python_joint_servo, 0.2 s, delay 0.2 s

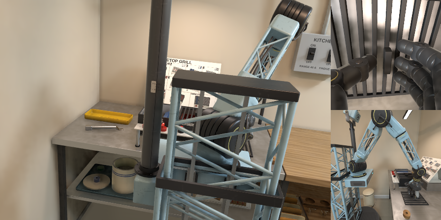R joints 40 39 29 115 -18 33 -90, 627 -128 32, 1 14 -99, 1 99 14, 28, tips 0 -27 175, 30 26 178, 0 24 178, -30 26 177. Torso joints 481. Base. Camera -841 68 671, 94 12 -33, 16 -98 8
arm.servo_j([0.691, 0.674, 0.502, 2.010, -0.310, 0.571, -1.576])
arm.gripper.move(0.028)
arm.move_thumb(0.000, -0.027, 0.175)
arm.move_index(0.030, 0.026, 0.178)
arm.move_middle(0.000, 0.024, 0.178)
arm.move_ring(-0.030, 0.026, 0.177)
torso.move(0.481)
base.move(0.000, 0.000, 0.000)

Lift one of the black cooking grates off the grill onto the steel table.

arm.servo_j([0.692, 0.675, 0.503, 2.010, -0.309, 0.571, -1.577])
arm.gripper.move(0.021)
arm.move_thumb(0.000, -0.023, 0.176)
arm.move_index(0.030, 0.021, 0.178)
arm.move_middle(0.000, 0.021, 0.178)
arm.move_ring(-0.030, 0.022, 0.178)
